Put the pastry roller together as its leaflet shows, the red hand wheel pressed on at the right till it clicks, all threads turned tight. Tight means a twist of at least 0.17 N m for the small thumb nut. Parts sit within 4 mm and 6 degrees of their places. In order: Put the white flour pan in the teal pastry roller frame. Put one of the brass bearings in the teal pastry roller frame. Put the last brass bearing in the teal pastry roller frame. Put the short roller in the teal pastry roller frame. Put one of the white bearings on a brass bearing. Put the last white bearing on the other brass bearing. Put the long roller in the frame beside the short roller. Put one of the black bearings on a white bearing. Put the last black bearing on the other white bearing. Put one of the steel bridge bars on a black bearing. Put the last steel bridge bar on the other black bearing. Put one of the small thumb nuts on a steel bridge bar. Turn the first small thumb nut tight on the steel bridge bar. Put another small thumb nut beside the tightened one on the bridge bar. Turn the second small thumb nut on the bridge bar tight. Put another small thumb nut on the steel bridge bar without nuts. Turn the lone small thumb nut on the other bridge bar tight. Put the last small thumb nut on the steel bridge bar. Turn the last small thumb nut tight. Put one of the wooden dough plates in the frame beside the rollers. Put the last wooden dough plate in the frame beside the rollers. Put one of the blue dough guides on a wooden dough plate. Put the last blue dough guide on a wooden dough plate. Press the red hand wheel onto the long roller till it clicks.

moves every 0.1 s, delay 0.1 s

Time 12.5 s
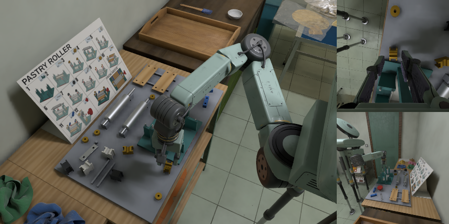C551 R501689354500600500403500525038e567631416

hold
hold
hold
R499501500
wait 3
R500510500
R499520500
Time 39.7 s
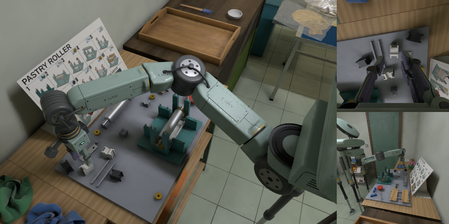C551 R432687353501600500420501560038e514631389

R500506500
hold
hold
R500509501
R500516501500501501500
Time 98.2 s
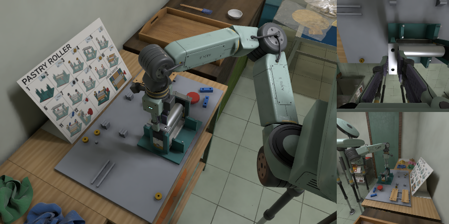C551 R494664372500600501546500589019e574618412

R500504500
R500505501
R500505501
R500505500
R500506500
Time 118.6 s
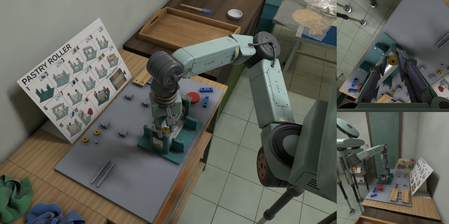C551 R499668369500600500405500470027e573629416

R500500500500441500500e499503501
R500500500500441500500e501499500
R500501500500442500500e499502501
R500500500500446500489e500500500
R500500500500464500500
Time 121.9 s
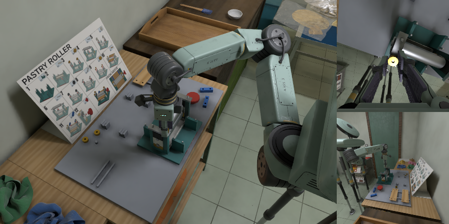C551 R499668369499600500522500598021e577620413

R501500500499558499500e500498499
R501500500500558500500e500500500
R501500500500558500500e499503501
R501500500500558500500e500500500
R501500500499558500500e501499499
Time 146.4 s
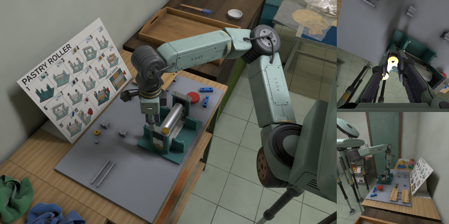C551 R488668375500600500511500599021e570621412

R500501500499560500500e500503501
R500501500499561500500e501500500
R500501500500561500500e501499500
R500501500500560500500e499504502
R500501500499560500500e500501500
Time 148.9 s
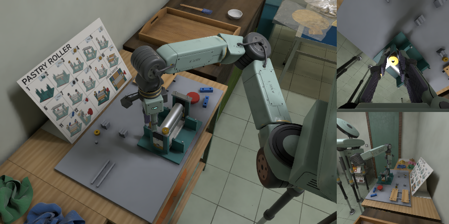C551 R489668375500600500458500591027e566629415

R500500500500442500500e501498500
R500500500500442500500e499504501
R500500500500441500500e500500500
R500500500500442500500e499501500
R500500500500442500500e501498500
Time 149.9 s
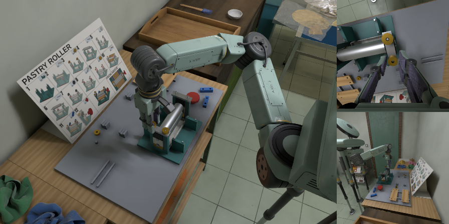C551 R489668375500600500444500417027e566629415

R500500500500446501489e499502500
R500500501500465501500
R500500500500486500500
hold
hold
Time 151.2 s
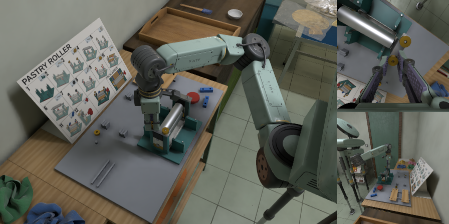C551 R488668375500600500504500400021e566630416

R500500500500557500500e511473491
R500500500500557500500e509477492
R500500500500558500500e504489496
R500500500500558500500e501498499
R500500500500558500500e500500500
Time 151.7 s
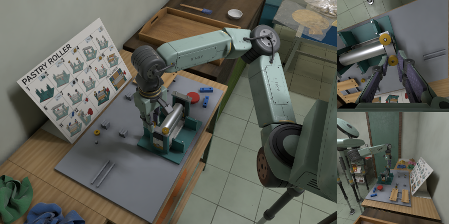C551 R489668375500600500421500439021e570621413

R500500500500558500500e499503501
R500500500500558500500e499502501
R500500500499558500500e501498499
R500500500499558500500e501500500
R500500500500558500500e501498499
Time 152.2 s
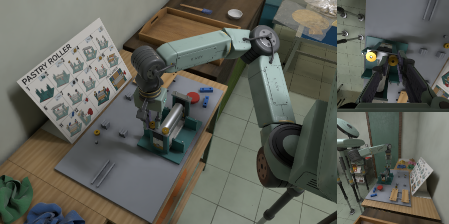C551 R489668375500600500408500539021e570621413

R500500500500557500500e500500500
R500500500500557500500e499504502
R500500500500559500500e500500500
R500500500500558500500e501501501
R500500500500558500500e501498499
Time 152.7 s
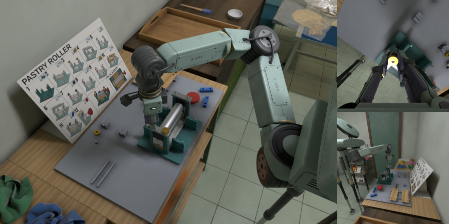C551 R488668375500600500488500599021e569621413

R500500500499558500500e500500500
R500500500499559500500e501499500
R500500500500558500500e501498500
R501500500500559500500e500500500
R501500500499558500500e500502500
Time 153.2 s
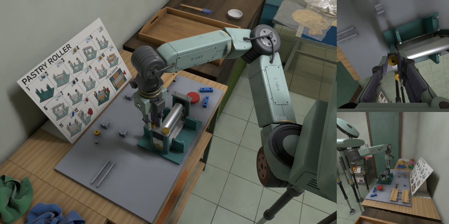C551 R488668375500600500580500560021e570620412

R501500500499559500500e500502500
R501500500500559500500e499502501
R501500500500559500500e500497499
R501500500499555500510
R501500500499537500506
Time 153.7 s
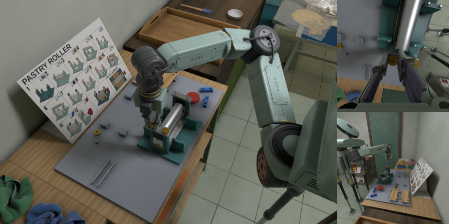C551 R488668375499600500592501460021e570621413

R500500500500512499500
R500500500500481499500
R500500500500456500500e490523509
R500500500500444501500
R499500500500441500500
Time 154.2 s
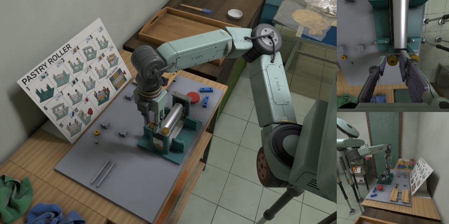C551 R489668375500600500591500458031e570621413

R500500500501441500500e491518505
R500501500501441500500e495508502
R500500500500442500500e500499500
R500500500500441500500e499502501
R500500500500441500500e500501500
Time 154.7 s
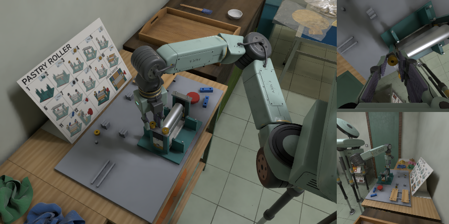C551 R489668375500600500581500559027e566629415

R500500500500442500500e500503501
R500500500500441500500e501497499
R500500500500441500500e500499500
R500500500501441500500e500499500
R500500500500442501500e501498499
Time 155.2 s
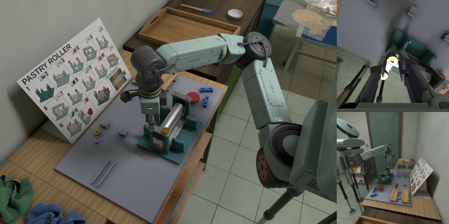C551 R489668375500600500487500599027e566629415

R500500500500442500500e500501500
R500500500500441500500e501497499
R500500500500441500500e498503501
R500500500500442500500e500500500
R500500500500442500500e499502500
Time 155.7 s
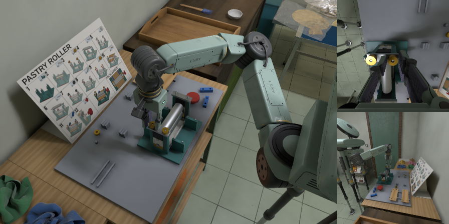C551 R489668375500600500407500538027e566629415

R500500500501441500500e501499500
R500500500500441500500e500499500
R500500500500442500500e500499500
R500500500500441500500e501498499
R500500500500440500500e499502500
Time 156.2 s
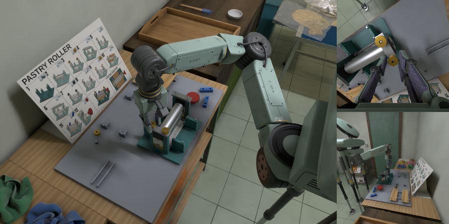C551 R489668375500600500421500438027e566629415

R500500500500441500500e500500500
R500500500500445500489e499502501
R500500500500464500500
hold
R499500500500498500500
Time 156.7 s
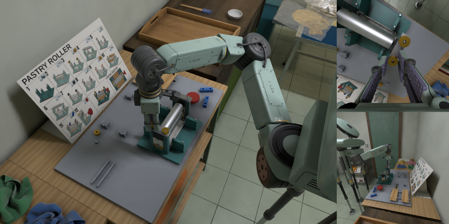C551 R489668375500600500503500400022e566630416

hold
R500500500500500501493
R500500500500500501504
hold
hold
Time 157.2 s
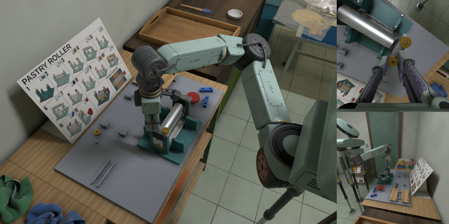C551 R489668375499600500506500400021e566631416

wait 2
R499500500500524500500
R499500500500547500500
R499500500500558500500e510473491
R499500500500559500500
R499500500500560500500e505486495
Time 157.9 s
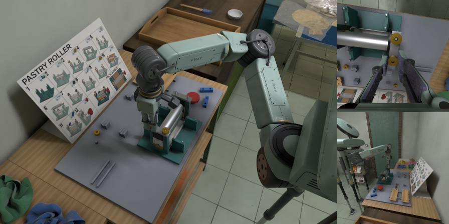C551 R489668375500600500455500411021e569624414

R500500500500558500500e500500500
R500500500500559500500e499501500
R500500501500559500500e499503501
R500500501500559500500e499501500
R500500501500558500500e501498499
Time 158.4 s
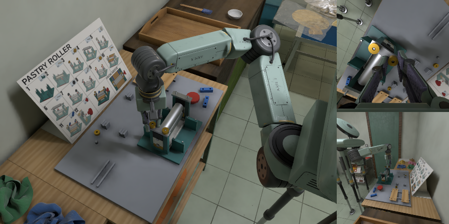C551 R489668375500600500400500496021e569621413

R500500501500560500500e500500500
R500500501500559500500e501497499
R500500501500558500500e500499500
R501500501500559500500e499503501
R501500501500558500500e500500500
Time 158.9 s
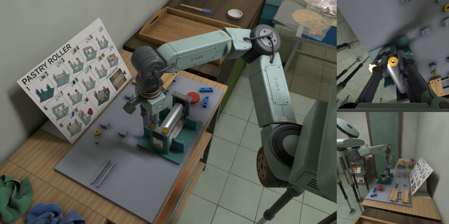C551 R488668375500600500448500585021e570620412

R501500501499558500500e500501500
R501500500499558500500e501498499
R501500500499559499500e500500500
R501500500500559499500e498503501
R501500500500559499500e500500500
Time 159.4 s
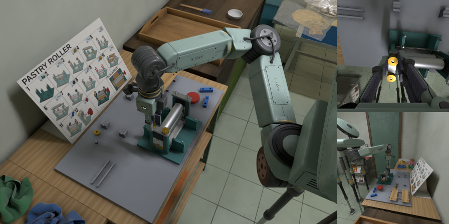C551 R488668375499600500548500588021e570621413

R501500500500559500500e500501500
R501500500500558500500e501499500
R501500500499559500500e500500500
R501500500499558500500e500500500
R501500499499558500500e501498499
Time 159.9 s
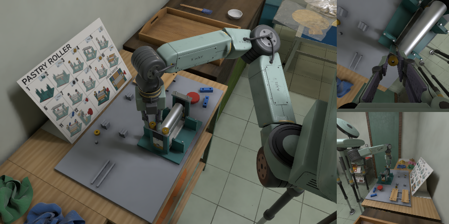C551 R488668375499600500600501501021e570621413

R500500499500555500510
R500500499500537500506
R500500500500512500500
R500500501499481499500
R500500500500456500500e491524510
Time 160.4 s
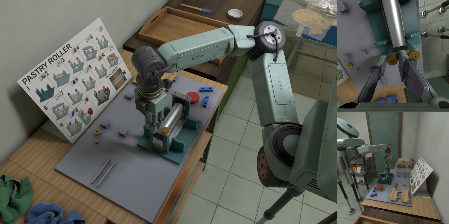C551 R489668375499600500575501433027e571617411

R500500500500443500500
R500500500500441500500
R500500500500442500500e492517505
R500500499501442500500e495508502
R500500500501441500500e498503501
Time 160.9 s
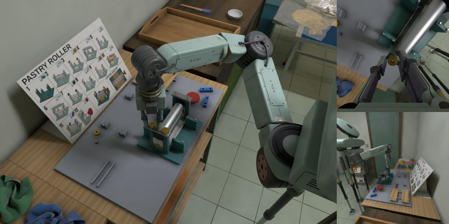C551 R489668375500600499598500519027e567628415

R500500500500441500500e499503501
R500500500500441500500e501497499
R500500500500441500500e500501500
R500500500500442500500e501499500
R500501500500442500500e500500500
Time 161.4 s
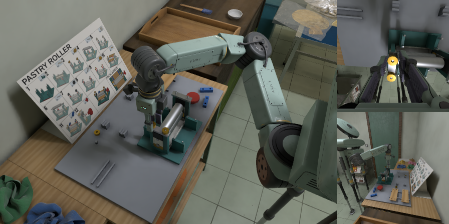C551 R489668375500600500530500595027e566629415

R500500500500442500500e501498500
R500500500500442500500e499503501
R500500500500442500500e500500500
R500500500500442500500e501498499
R500500500500442500500e500500500
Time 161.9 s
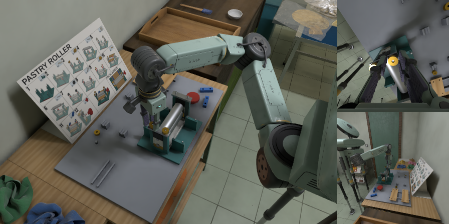C551 R489668375500600500432500573027e566629415

R500500500500442501500e500498499
R500500500500441501500e499503501
R500500500501442500500e500500500
R500500500500441500500e498502500
R500500500500442500500e500498499
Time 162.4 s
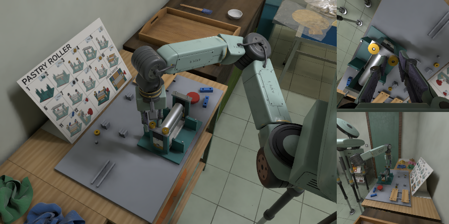C551 R489668375500600500403500477027e566629416

R500500500500443500500e501498500
R500500500501442500500e500499500
R500500500500440500500e499501500
R500500500500445500489e500501500
R500500500500464500500
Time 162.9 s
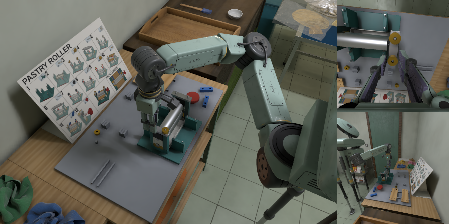C551 R489668375500600500472500404027e566629415

R500500500
hold
hold
hold
R500500500500500500493
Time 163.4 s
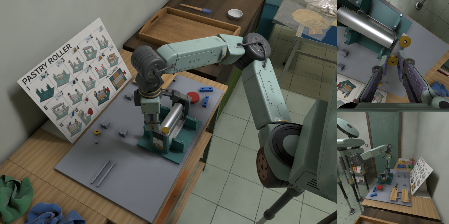C551 R489668375500600500503500400021e566630416

R500500500500500500504
hold
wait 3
R500500500500523500500
R500500500500547500500e509478493
R500500500500558500500
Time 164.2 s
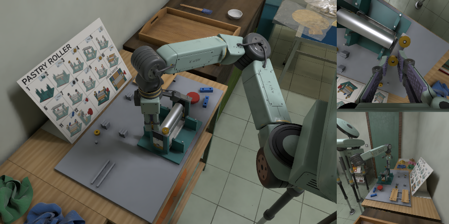C551 R489668375500600500492500400021e567629415

R499500500500558500500e507482494
R499500500500558500500e503489496
R500500500500559500500e500499500
R500500500500559500500e501498499
R500500501500558500500e500500500
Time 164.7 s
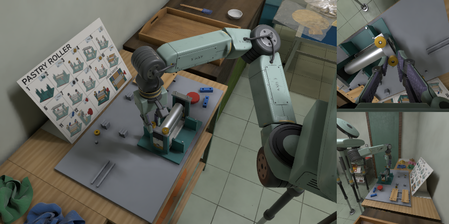C551 R489668375500600500409500458021e570621413

R500500501500557500500e498504501
R500500501500558500500e500500500
R500500501500558500500e500501500
R500500501500559500500e500499499
R500500501500558500500e500500500
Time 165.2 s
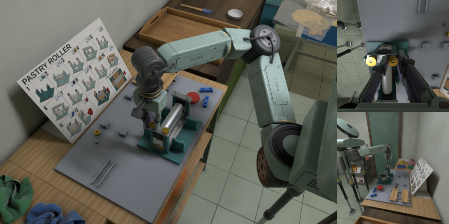C551 R488668375500600500418500557021e570621413

R501500501500559500500e500500500
R501500501500558500500e501497499
R501500501500559499500e500500500
R501500500500558499500e499502501
R501500500499558500500e500501500
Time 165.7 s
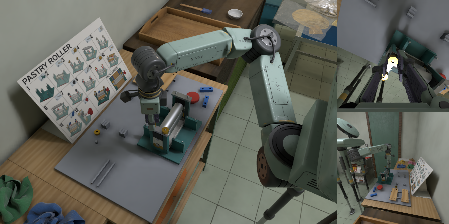C551 R488668375499600500509500600021e570621413

R501500500500559500500e500501501
R501500500500559500500e501497499
R501500500499558499500e500500500
R501500500499559500500e500499499
R501500500500558500500e500500500
